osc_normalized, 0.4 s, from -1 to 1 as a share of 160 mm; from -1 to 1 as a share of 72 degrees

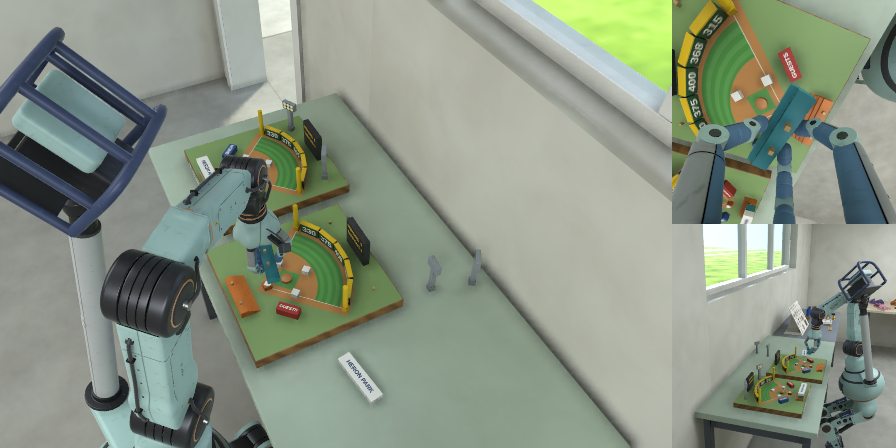R 278 167 147, 6 -2 -100, -92 39 -6, 30, tips 0 -28 147, 16 11 145, -18 11 145. Base. Camera -93 -579 1154, 41 54 -74, 79 -61 -1

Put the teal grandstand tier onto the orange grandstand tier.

[-0.285, 0.147, -0.291, -0.004, -0.002, 0.114, 0.80, 0.000, 0.000, 0.000, 0.000, 0.000, 0.000, 0.000, 0.000, 0.000, 0.000, 0.000, 0.000]
